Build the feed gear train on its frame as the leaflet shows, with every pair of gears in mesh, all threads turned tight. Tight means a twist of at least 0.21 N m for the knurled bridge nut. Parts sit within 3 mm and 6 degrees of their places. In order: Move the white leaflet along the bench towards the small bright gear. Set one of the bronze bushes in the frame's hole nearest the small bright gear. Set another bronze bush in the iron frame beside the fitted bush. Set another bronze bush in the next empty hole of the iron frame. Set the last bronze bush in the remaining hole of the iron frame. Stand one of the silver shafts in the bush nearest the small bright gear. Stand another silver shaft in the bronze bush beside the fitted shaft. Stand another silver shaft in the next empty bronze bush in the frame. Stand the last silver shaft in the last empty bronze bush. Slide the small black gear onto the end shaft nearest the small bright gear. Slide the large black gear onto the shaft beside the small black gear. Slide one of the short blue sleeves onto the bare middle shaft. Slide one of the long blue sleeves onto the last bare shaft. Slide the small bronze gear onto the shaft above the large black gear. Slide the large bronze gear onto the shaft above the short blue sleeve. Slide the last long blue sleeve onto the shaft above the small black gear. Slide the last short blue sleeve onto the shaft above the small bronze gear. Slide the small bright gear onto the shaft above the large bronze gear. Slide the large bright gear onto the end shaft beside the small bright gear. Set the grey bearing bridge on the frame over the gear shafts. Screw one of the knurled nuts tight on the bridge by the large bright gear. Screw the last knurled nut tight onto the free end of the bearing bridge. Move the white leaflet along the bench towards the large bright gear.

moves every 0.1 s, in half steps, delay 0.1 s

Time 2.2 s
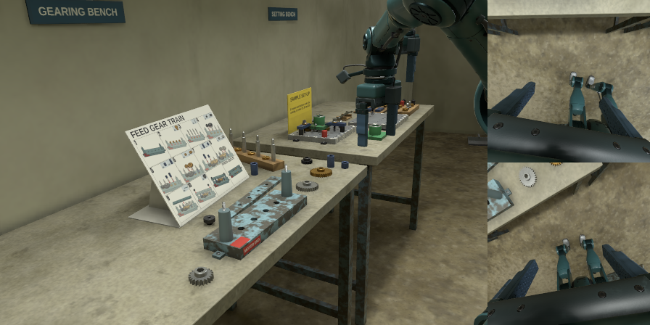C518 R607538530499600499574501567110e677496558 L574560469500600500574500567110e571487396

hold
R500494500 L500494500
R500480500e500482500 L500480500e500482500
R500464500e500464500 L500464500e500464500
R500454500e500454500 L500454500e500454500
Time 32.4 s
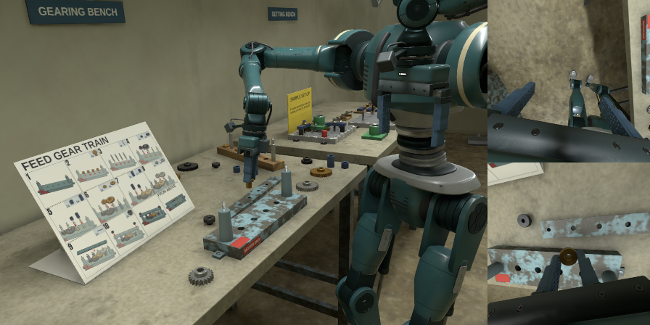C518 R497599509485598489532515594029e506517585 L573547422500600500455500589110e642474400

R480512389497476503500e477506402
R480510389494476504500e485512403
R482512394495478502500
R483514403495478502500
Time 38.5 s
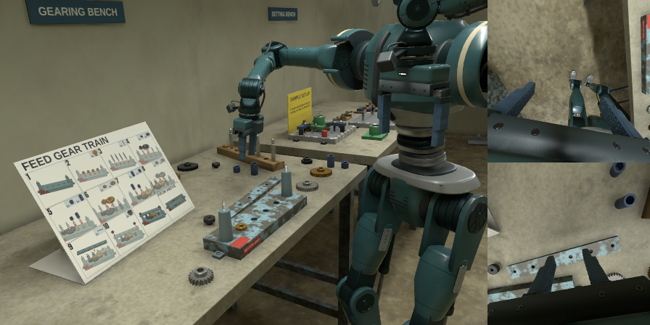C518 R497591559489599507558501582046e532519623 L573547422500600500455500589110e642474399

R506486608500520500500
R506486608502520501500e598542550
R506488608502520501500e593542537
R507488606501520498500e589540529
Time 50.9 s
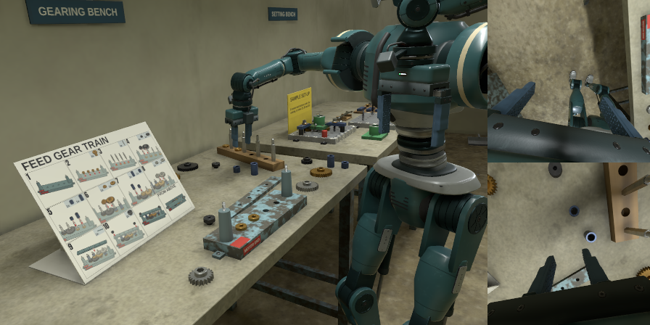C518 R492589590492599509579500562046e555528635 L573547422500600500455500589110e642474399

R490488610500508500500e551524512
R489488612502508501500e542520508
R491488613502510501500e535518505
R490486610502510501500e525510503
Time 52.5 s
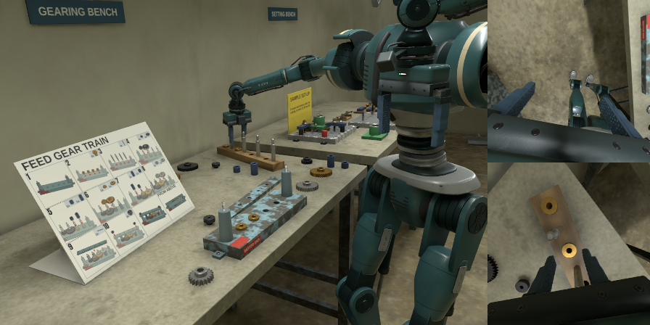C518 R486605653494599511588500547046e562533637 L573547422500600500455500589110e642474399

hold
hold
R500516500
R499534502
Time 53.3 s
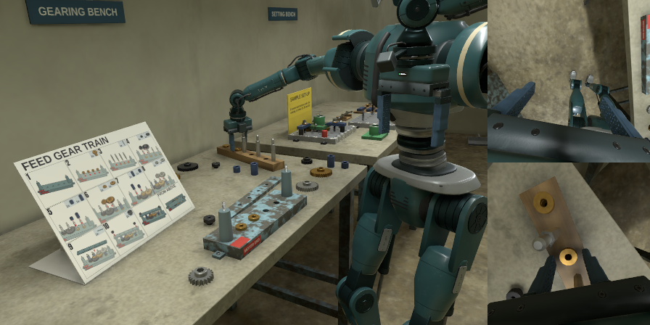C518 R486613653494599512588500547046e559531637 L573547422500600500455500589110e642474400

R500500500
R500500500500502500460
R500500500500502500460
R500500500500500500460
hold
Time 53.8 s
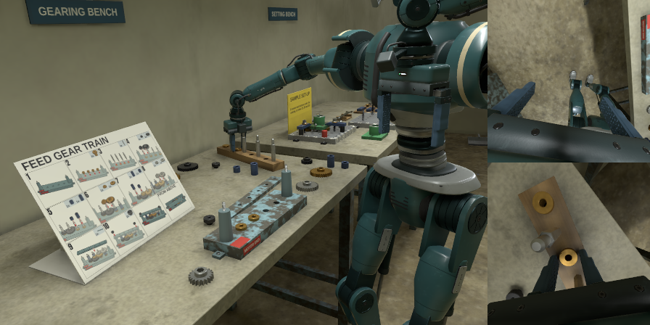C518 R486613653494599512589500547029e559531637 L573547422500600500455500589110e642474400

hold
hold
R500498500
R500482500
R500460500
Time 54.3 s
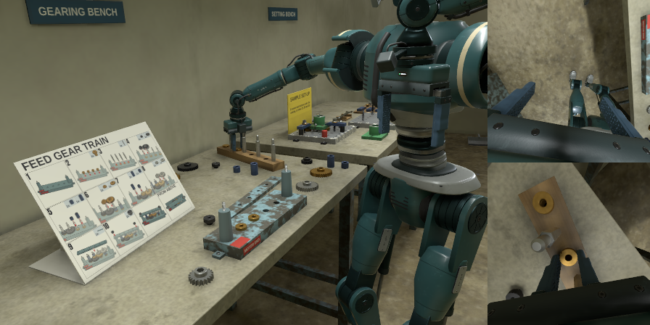C518 R486611653494599511588500547029e560531637 L573547422500600500455500589110e642474400

R500440500
R498424499
R499408502e518504503
R500398496e516502502
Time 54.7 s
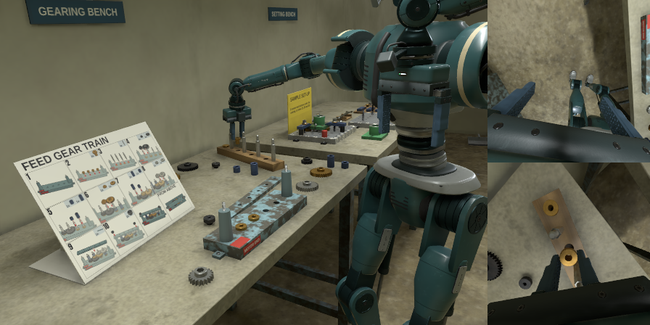C518 R486595653494599511588500547029e564531638 L573547422500600500455500589110e642474399

R504406474501498498500e510500502
R508426447501494496500e508500501
R509464418501492496500e508500501
R512498399501492496500e502500501
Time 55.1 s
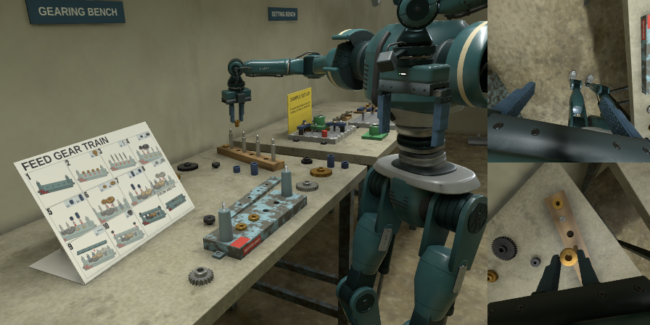C518 R488580640495599512586498550029e566531638 L573547422500600500455500589110e642474399

R515516392501490496500
R514518389501490496500
R514518389501490498500e480494496
R514518389501490496500e472494495
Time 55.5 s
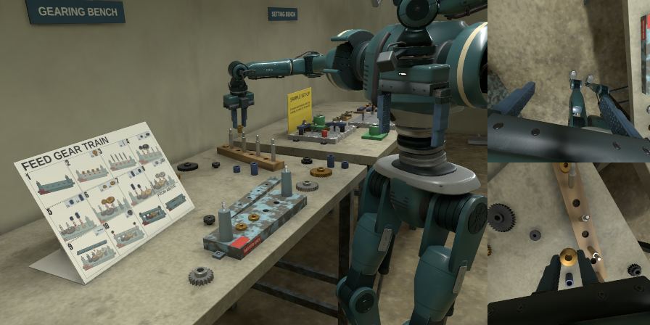C518 R491584617496599514582496556029e564530638 L573547422500600500455500589110e642474400

R514516389501490496500e459492490
R514516389501490496500
R514516391501490498500
R515518392501490496500
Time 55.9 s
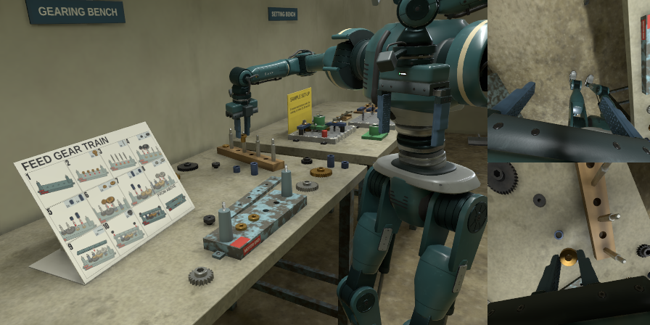C518 R494587596497599515578493562029e554526635 L573547422500600500455500589110e642473399

R514516391501490496500
R514514391501490496500
R514516391501492498500
R515516394501492498500
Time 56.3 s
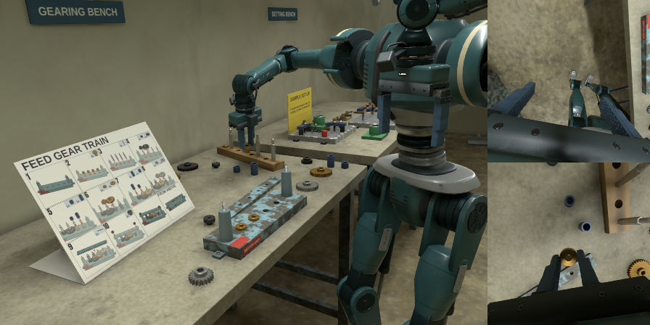C518 R498591569498599517573490567029e537521627 L573547422500600500455500589110e642473399

R514516391501490496500
R514514391501490496500
R514514391501490496500
R513516393501490498500e428490400
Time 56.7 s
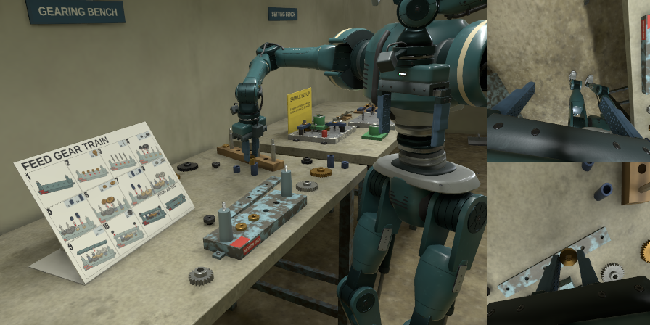C518 R501594549500598519569487572029e518518609 L573547422500600500455500589110e642473399

R513516393503490499500
R511514392503490497500
R514516391501490496500
R513516393501490498500
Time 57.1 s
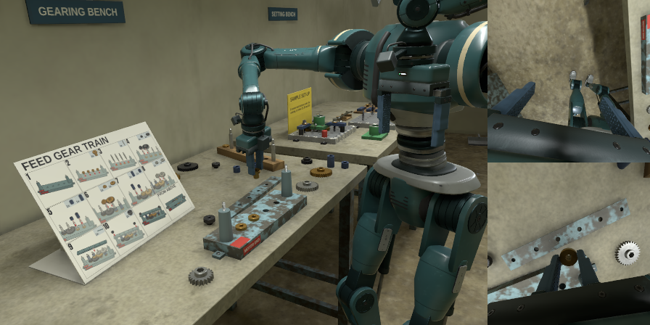C518 R505599522500598521562483577029e506518585 L573547422500600500455500589110e642474399

R513516393501490498500
R513516393501490496500e485512388
R511518403501492496500e493512400
R509520419501492498500
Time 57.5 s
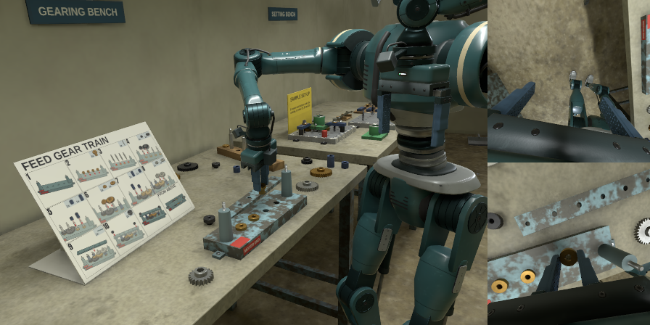C518 R508602501501597523557481580029e503521561 L573547422500600500455500589110e642474399

R508524449
R504524474
R499516491
hold
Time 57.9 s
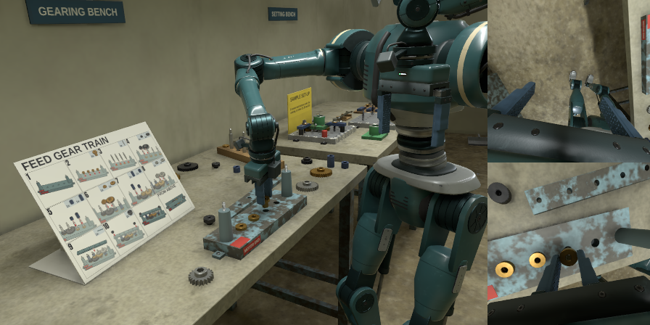C518 R509606495501597522555481581029e503524553 L573547422500600500455500589110e642474399

hold
hold
R501502503
R501506503
R502508505
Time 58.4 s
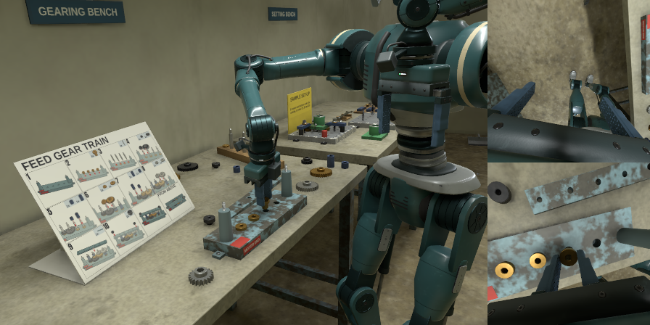C518 R509607496501598522555481581029e503525554 L573547422500600500455500589110e642474399

R502508505
R501508503
R498506499
R499504497
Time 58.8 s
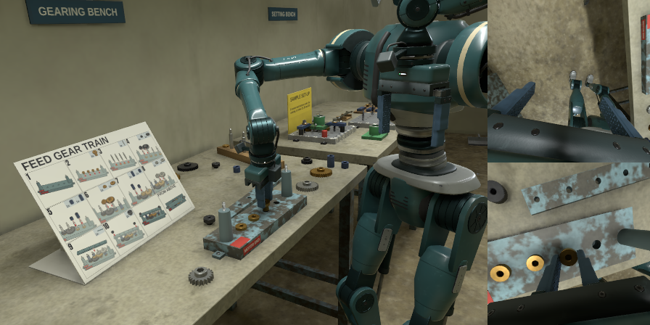C518 R509609496501597522555481581029e503526554 L573547422500600500455500589110e642474399

R499502497
R499504497499500502500
R499502497494500504500
R500502500489500506500
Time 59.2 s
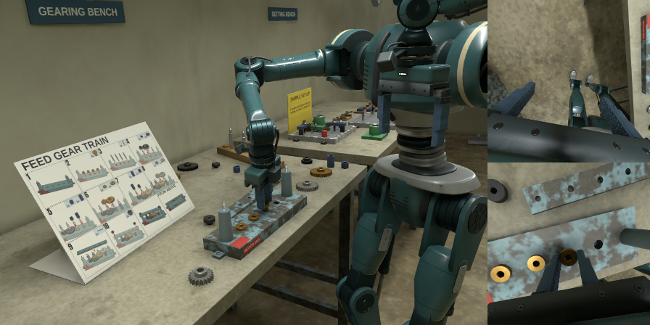C518 R509609496500598521556483581029e503526554 L573547422500600500455500589110e642474399

R500502500485500509500
R500504500485500511500
R502506501485500511500
R500508500488500508500
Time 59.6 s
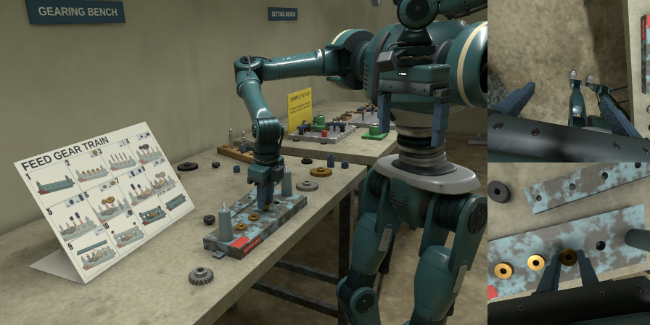C518 R509610496492599510556496583029e503525560 L573547422500600500455500589110e642474399

R500510500491500505500
R498512499
R498512499
R498510499
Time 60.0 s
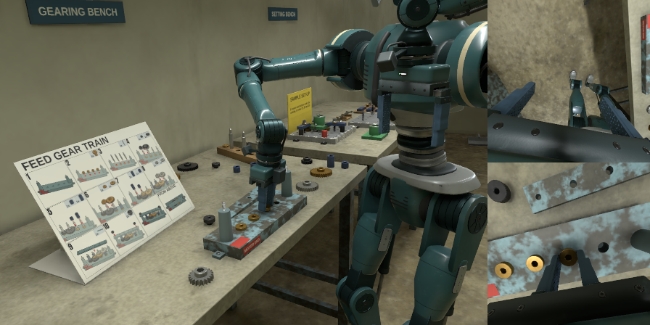C518 R509613497490599507556500583029e503527561 L573547422500600500455500589110e642474399

R498506499
hold
hold
R500500500
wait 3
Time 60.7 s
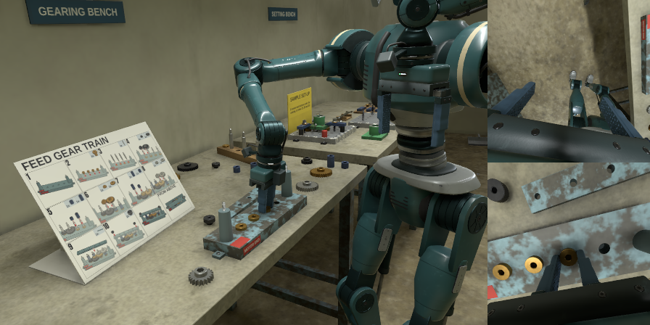C518 R509613497490599507556500583029e503527561 L573547422500600500455500589110e642474399

R500500500500500500513
hold
hold
hold
R500494500
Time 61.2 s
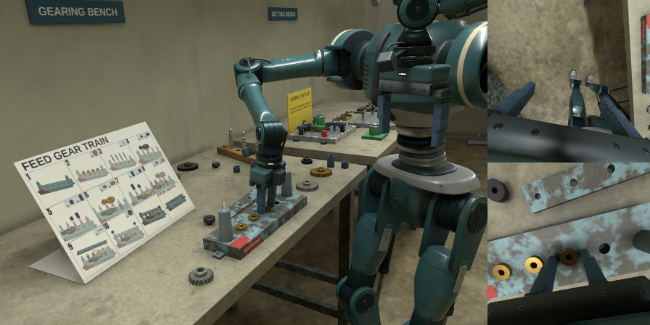C518 R509613497490599507556500583042e503527561 L573547422500600500455500589110e642474399

R500476500
R496456509
R494442532500502500500
R489444560500506500504
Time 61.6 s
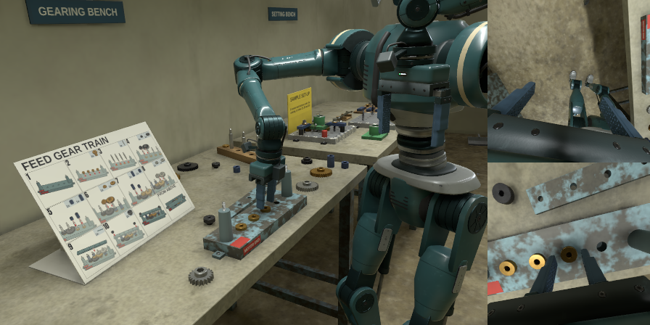C518 R508607498490599506556500583042e503522566 L573547422500600500455500589110e642474399

R483462586500508500500
R481480602502508501500
R479488610502508501500
R479488610502508501500e538488604
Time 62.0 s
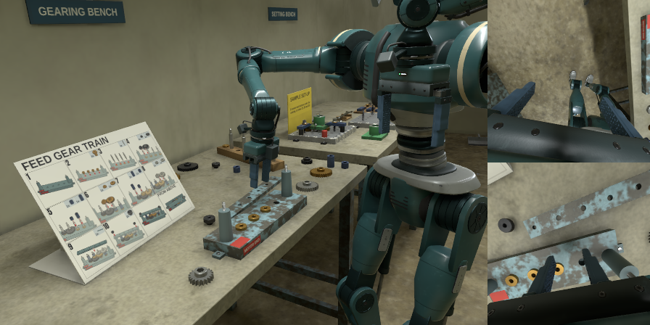C518 R504599517490599507561500579046e507519587 L573547422500600500455500589110e642474399

R478488608502510501500
R479488606500510500500
R478488608500508500500
R478488608502508501500
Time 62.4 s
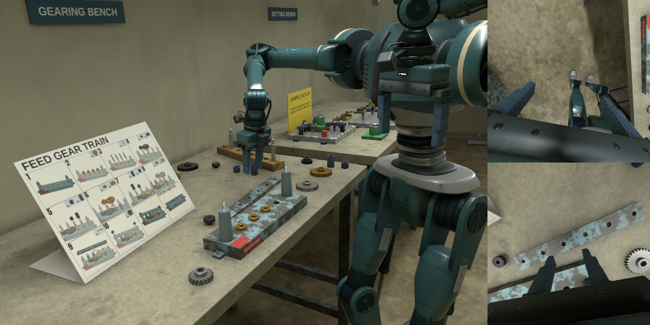C518 R499596540490599508566501575046e519518610 L573547422500600500455500589110e642473399

R480488608503508499500
R480488608503510499500
R478488608502510501500
R476488607502508501500
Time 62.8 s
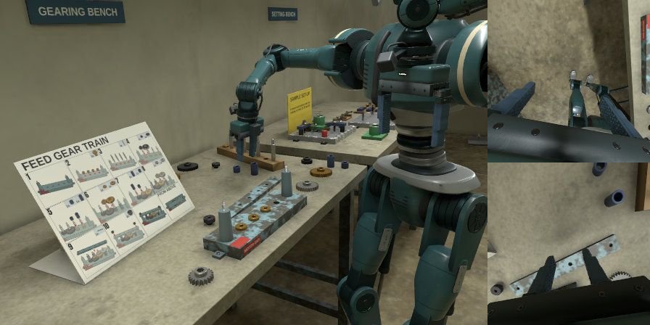C518 R494593567491599509571500570046e535521626 L573547422500600500455500589110e642473399

R476488607502508501500
R478488608502510501500e570520535
R478488608502510501500e564524528
R478488608500508500500
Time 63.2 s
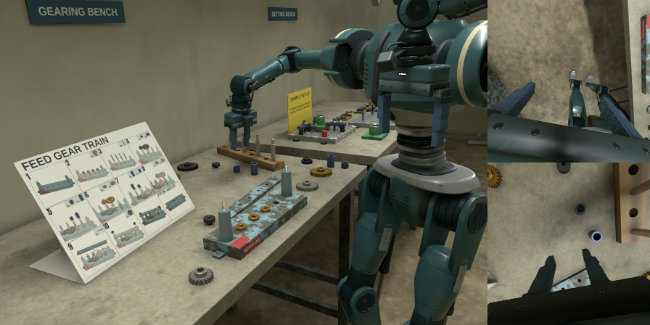C518 R490591587491599511575500566046e550525634 L573547422500600500455500589110e642474399

R478488608502508501500
R478488608502508501500
R476488607502508501500
R476488607502510501500e516508504
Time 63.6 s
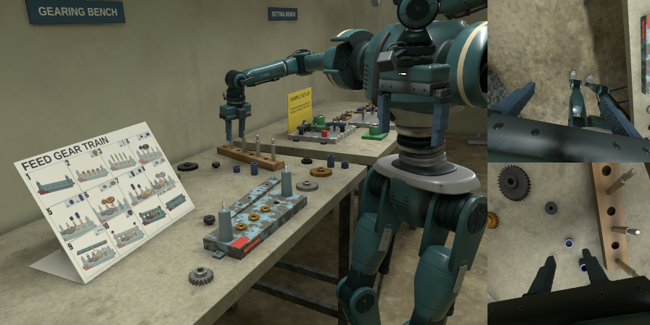C518 R485588611491599511579500561046e558527637 L573547422500600500455500589110e642474399

R478488608502510501500e510510502
R478486610502508501500e500504500
R478488610502508501500e496496499
R476488607502508501500e484494496
